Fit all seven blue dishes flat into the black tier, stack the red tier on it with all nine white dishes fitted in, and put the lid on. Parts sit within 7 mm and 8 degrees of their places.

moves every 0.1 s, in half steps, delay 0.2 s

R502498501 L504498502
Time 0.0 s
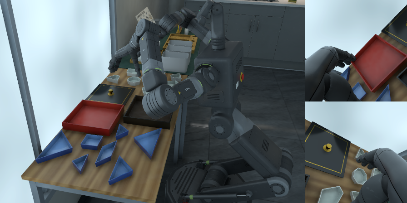C528 R498632622500600500410500544096t515488623i521606624m504606625r487607622l472604602e554592683 L477616535500600500590500456096t515512623i521394624m504394625r487393622l472396602e511610460

hold
Li501500500r500511501l500502501
Li502500500m501500500r500542494l502524507
Li502500500m502500500r502563467l506554496
Lr503550448l507560468
Ll505537455
R504498502 Ll501510465
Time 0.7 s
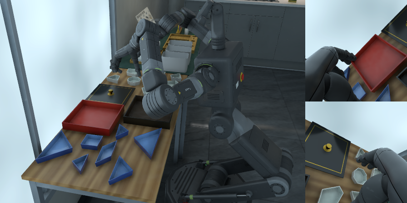C528 R498632622500600500410500544096t515488623i521606624m504606625r487607622l472604602e553592683 L477616535501600500590500456096t515512623i523395624m505394625r488451602l476439605e511610460

Ll500500486
Lr500499495l500499494
hold
Ri501500500r500489501l500498501
Ri502500500m501500500r500458494l502476507
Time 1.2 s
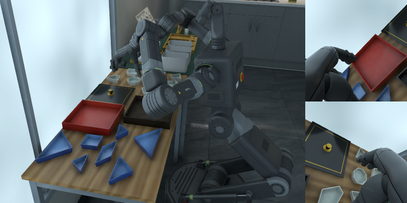C528 R498632622500600500410500544096t515488623i521606624m504606625r487607622l472604602e554592683 L477616535501600500590500456096t515512623i523394624m506394625r490460568l479461561e511610460

Ri502500500m502500500r502437467l506446496
Rm502500500r503450448l507440468
Rl505463455
Rl501490465
Rl500500486
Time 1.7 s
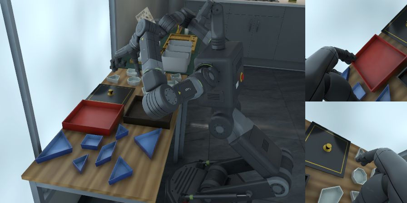C528 R498632622500600500410500544096t515488623i523605624m506606625r490540580l478541586e554592683 L477616535501600500590500456096t515512623i523394624m506394625r490460566l479461560e511610460

Rr500501495l500501494
hold
R505500498498500499500
R507504494493500497500
R512510488488500492500e504502506
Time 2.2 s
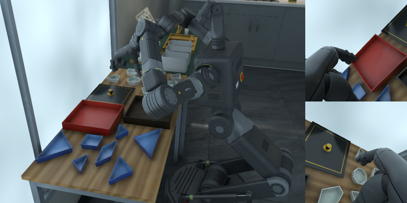C528 R498632622500600500410500544096t515488623i523606624m506606625r490540567l479539560e554592683 L477616535501600500590500456096t515512623i523394624m506394625r490460566l479461560e511610460

R516516485483500488500e505500504
R521518479480500486500e506502507 L502496501
R525520474473500481500e507506510
R530522467468502479500e507508510
R534518463463504475500e509508513
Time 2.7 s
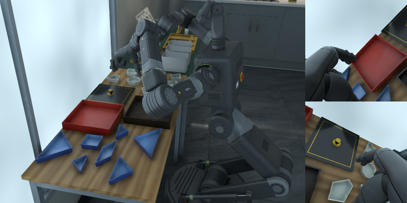C528 R501635617508599488411513543096t515488623i523606624m506606625r490540566l479539560e554592684 L477616535500600500590500456096t515512623i523394624m506394625r490460566l479461560e511610460

R539516456460506473500e508512512
R542508451454508471500e510510511
R544502445448512465500e509512515
R543492443442516463500e512514517
R542480442439520459500e514512517
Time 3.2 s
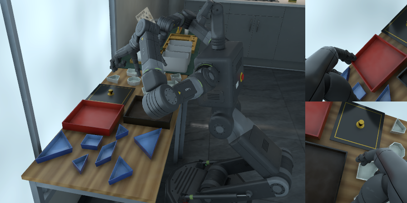C528 R510639606527586457419544538096t515488623i523606624m506606625r490540566l479539560e556595686 L477616535501600500590499456096t515512623i523394624m506394625r490460566l479461560e511610460

R537468442436526456500e516514518
R528452442434530453500e516514518
R518438446430536451500e518516519
R503426455427540447500e518520519
R486416467427546443500e520520520
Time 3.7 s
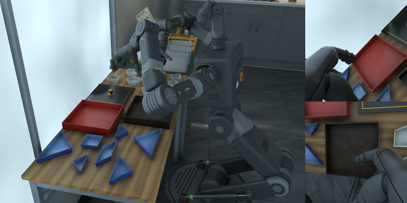C528 R519631590537542417447583518096t515488623i523606624m506606625r490540566l479539560e560597690 L477616535501600500590500456096t515512623i523394624m506394625r490460566l479461560e511610460

R468408483427550438500e520522520
R449410501427554434500e523520521
R429412521426556431500e525520522
R415422543426560430500e528518521
R403438564430562427500e526522520
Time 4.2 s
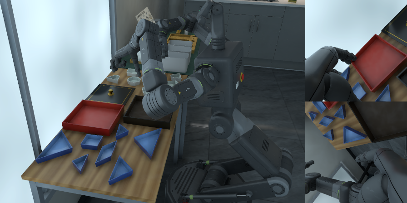C528 R511609584503475403491596475096t515488623i523606624m506606625r490540566l479539560e564602695 L477616535501600500590499456096t515512623i523394624m506394625r490460566l479461560e511610460

R395448582431564425500e527516519
R390450598431568425500e526510516
R393458612431570425500e525506513
R404474621433568426500e524500511
R418500628435564425500
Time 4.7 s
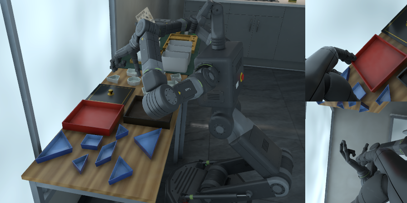C528 R484594603435448445514563424096t515488623i523606624m506606625r490540566l479539560e570605699 L477616535501600500590499456096t515512623i523394624m506394625r490460566l479461560e511610460

R437526630439562422500
R455546633441562421500
R477560654442566424500e542496514
R500570675446568425500e554498518
R528576690449570429500
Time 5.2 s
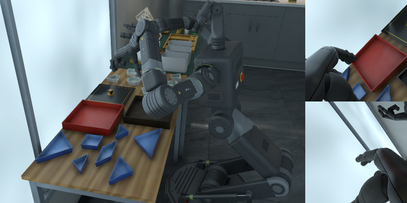C528 R465600636401491508491514401096t515488623i523606624m506606625r490540566l479539560e576604702 L477616535501600500590499456096t515512623i523394624m506394625r490460566l479461560e511610460

R560578698450570431500
R587578697448572435500e591500517 Le500502500
R607574680448568439500e597498513
R620568646448560446500e591504508
R626560614448552450500e583510505
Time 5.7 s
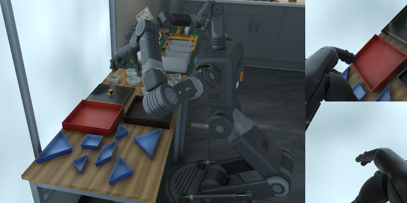C528 R477621682432555548439493421096t515488623i523606624m506606625r490540566l479539560e593604706 L477616535501600500590499456096t515512623i523394624m506394625r490460566l479461560e511610459

R626556585446544454500e576514501
R618546560450536460500e566516499
R609540540452532465500e558520498
R596532526457526470500e550518496
R584524514459520475500e544518496
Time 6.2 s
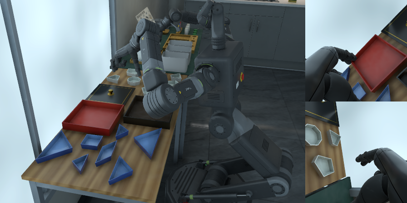C528 R508637704476591534412495452096t515488623i523606624m506606625r490540566l479539560e613607707 L477616536500600500590500456096t515512623i523394624m506394625r490460566l479461560e511610460

R572516506465514480500e537514495
R559512500471512482500
R545508498477508487500
R531506499483506490500
R519504497489504495500
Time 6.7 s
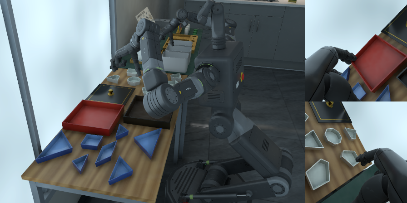C528 R526642706497600507406499466096t515488623i523606624m506606625r490540566l479539560e624611706 L477616536500600500590500456096t515512623i523394624m506394625r490460566l479461560e512610459

R509500500
R503498499498500499500
hold
R501498498
hold
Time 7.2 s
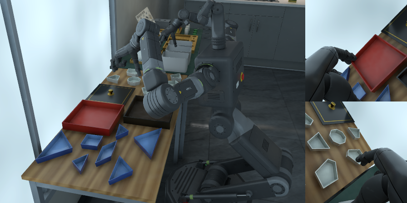C528 R530643706500600500405500468096t515488623i523606624m506606625r490540566l479539560e626613706 L477616536500600500590500456096t515512623i523394624m506394625r490460566l479461560e512610459

Rt500504501i500493501m500496500 L502506496499502502500t500496501i500507501m500504500
Rt500510501i500487501m500490500 L500524491501506503500t500490501i500513501m500510500
Rt500511501i500486501m500488500 L498550486504512506500t500489501i501514501m500512500
Rt500512500i501489500m500488500 L494578480506516507500t500488500i501511500m500512500
Rt500512500i501489500m500488500 L494598475505520509500t500488500i500511500m500512500
Rt500512500i500489500m500488500 L494610473505520509500t500488500i500511500m500512500
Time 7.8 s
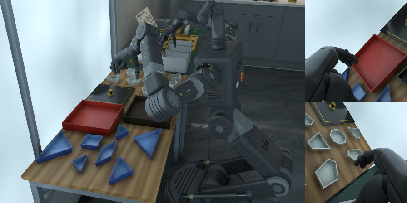C528 R530643706500600500405500468083t515497624i523593626m506597625r490540566l479539560e626613706 L477620534499600501588501453083t515503624i523407626m506403625r490460566l479461560e514614457

Rt500513500i500489500m500488500 L496612474507522510500t500487500i500511500m500512500
Rt500511500i500488500m500488500 L496614474507522510500t500489500i500512500m500512500e594582477
Rt500510500i500488500m500488500 L495616476508522510500t500490500i500512500m500512500e598574483
Rt500509500i500494500m500488500 L495616476508520510500t500491500i500506500m500512500e594566492
Rt500509500i500494500m500495500 L495616476507520508500t500491500i500506500m500505500e588550494
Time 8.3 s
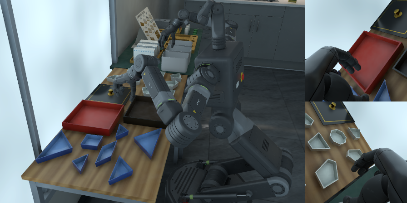C528 R530643705500600500405500468046t515516624i524575626m506578625r490540566l479539560e626613706 L475645529492600506579510439046t515485624i524425626m506422625r490460566l479461560e532633449

Rt500503500m500495500 L497612477507518508500t500497500m500505500e577536500
Rt500504500 L498604479506516507500t500496500e560528503
Rt500502499i500498499m500498499 L498582484506514505500i500502499m500502499e545522503
Rt501510497i499495498m500495498r500500498l500500498 L499556488505510504500t501490497i499505498m500505498r500500498l500500498
Rt499500500i499500500m501500500r500500499l501500500 L500530496t500499500i500500499m501500500r499500500l501500500
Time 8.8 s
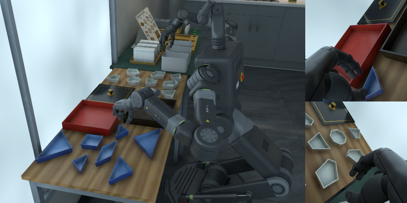C528 R530643705500600500405500468026t515525624i524565626m506566626r490540566l479539560e626613706 L474672524487598513567518428025t515475624i524435626m506434625r490460566l479461560e551644448

Rt500505500i500498500m500498500l500500499 L501510498t500501501i500498501r500500501
Rt501509498i500496499m500496499r500500498l500500498 L500500500t499503501m500498501r500500501l500500501
Rt500498501i501502501m500501501r500500501l500500501
Ri500504501m500503501
Rt499493502
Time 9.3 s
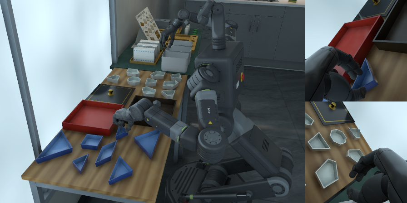C528 R530643705500600500405500468013t516534623i523561625m506562624r490540565l479539558e626613706 L474680523486598516564521426022t515472625i524435625m507435625r490460566l479461560e555646448

hold
hold
L497496501
hold
L500498500
hold
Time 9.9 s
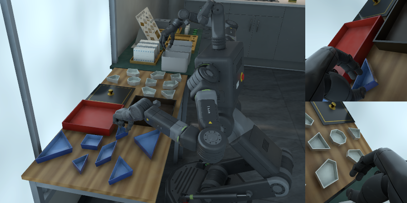C528 R530643705500600500405500468022t515528625i523565626m506565625r490540566l479539560e626613706 L474680523486598516564521426022t515472624i524435626m506435625r490460566l478461560e555646448

Lt500498500i500503500m500501500
L498510499t500495500i500506500m500505500
L497522501i500506500
L497532501t500496500i500506500m500505500
L500530500500502500500t500496500i500506500m500505500e501506503
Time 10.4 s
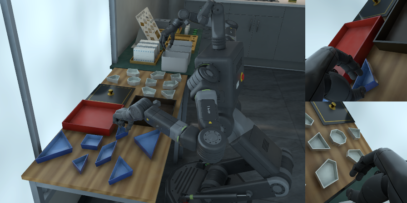C528 R530643705500600500405500468022t515528625i523565626m506565625r490540566l479539560e626613706 L474680523486598516564521426018t515470624i524437626m506436625r490460566l478461560e555646448

L500524500i500506499m500505500
L500518500t500496500i500507499m500505500
L498510499t500496500m500505500
Lt500496500i500502500m500505500
Lt500497499i499501499m500501499
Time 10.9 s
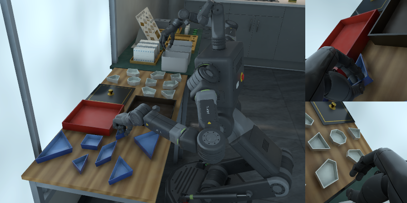C528 R530643705500600500405500468022t515528625i523565626m506565625r490540566l479539560e626613706 L474686523486598516563521425003t515464624i524447625m506445625r490460566l478461560e555647449

Lt501493497i498504498m500502498r500500497l500500498
Lt501488495i498506497m500504496l501500497
Lr500500497
Li499506498m499505498r500500497l501499497
L502492501t501490497m499505498r500500497
L503472503500502500500r500500497l500500498
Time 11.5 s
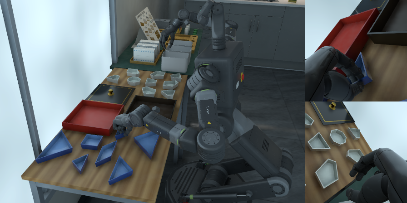C528 R530643705500600500405500468022t515528625i523565626m506565625r490540566l479539560e626613706 L473687523486598516563521425000t515461623i523448625m507447624r490460563l479461557e555647448

L506448511500508500500r500500497l500500498e489496500
L513424524500518500500e478496499
L526418540502528501500r500499497l500499498
L536436556502540501500
L545458571504550502500
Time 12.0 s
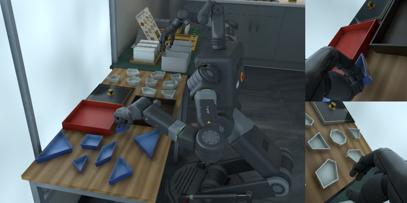C528 R530643705500600500405500468022t515528625i523565626m506565625r490540566l479539560e626613706 L475677525488598517558521421000t515461624i524448625m506447625r490460559l479460553e553646448

L552478580504560502500r499499499l500499499e435476504
L555486586504564500500e423468505
L556490589504568500500e409446507
L557494592506568501500r500498499l500500499e393416518
L559498593506568501500e382408532
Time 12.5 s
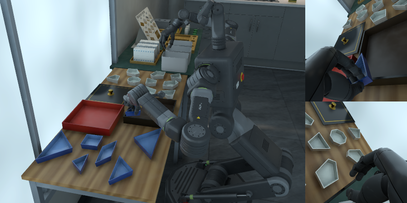C528 R530643705500600500405500468022t515528625i523565626m506565625r490540566l479539560e626613706 L487669543495597523518523405000t515461624i524448625m506447625r490458557l478458552e540640449

L558502594505568498500
L557504594505568498500
L557510594506568496500
L558514594506566496500
L558516594506566496500
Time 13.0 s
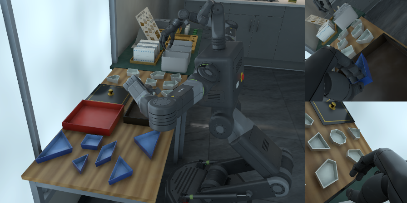C528 R530643705500600500405500468022t515528625i523565626m506565625r490540566l479539560e626613706 L501669565510596525465527410000t515461624i524448625m506447625r490457556l478458551e513621458

L557516592505564498500
L553516583505560498500e411512635
L544514568503548497500
L532510545503534497500
L517502521
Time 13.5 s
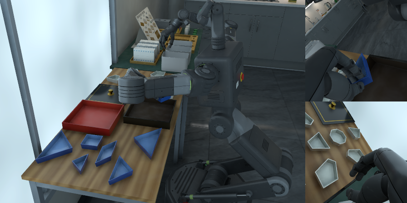C528 R530643706500600500405500468022t515528625i523565626m506565625r490540566l479539560e626613706 L515673586524595519426531440000t515461624i524448625m506447625r490457556l478458551e485614488

L506500505
hold
hold
hold
hold
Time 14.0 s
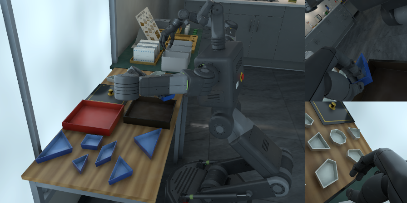C528 R530643706500600500405500468022t515528625i523565626m506565625r490540566l479539560e626613706 L518674590527595517420532449000t515461624i524448625m506447625r490457556l478458551e480616498

L502498496
L501498494
Li498507497m500504498
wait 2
L504504500491496505500
L507512503485490509500
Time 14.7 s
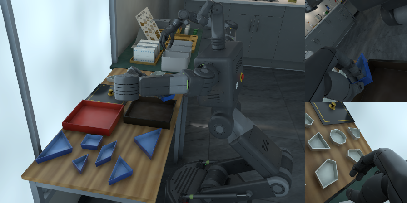C528 R530643706500600500405500468022t515528625i523565626m506565625r490540566l479539560e626613706 L518674590527595518420532449000t515461624i523449625m506447625r490457556l478458551e480617498

L507524503486490507500
L504532500
L502534496
L500530496e498512505
L499526497e498506505
